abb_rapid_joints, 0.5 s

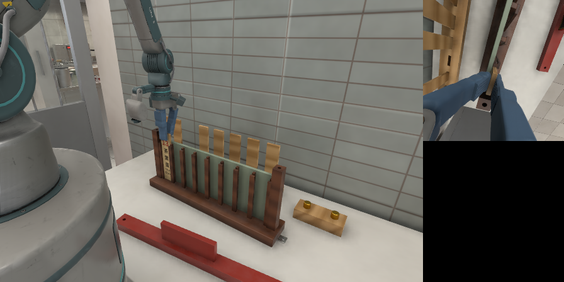R joints -37 42 112 0 27 -71, 436 302 209, 0 0 -100, -96 -29 0, 8. Torso joints 311. Base. Camera 102 -425 534, 54 74 -40, 80 -60 0
MoveAbsJ [-36.6,41.6,111.5,0.4,26.9,-70.7], vmax, fine, tool0;
g_MoveTo 7.7;
Set_torso [310.6];
Set_base [0.0,0.0,0.0];

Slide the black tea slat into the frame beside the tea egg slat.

MoveAbsJ [-36.6,41.7,112.0,0.4,26.2,-70.6], vmax, fine, tool0;
g_MoveTo 24.8;
Set_base [0.0,0.1,0.0];
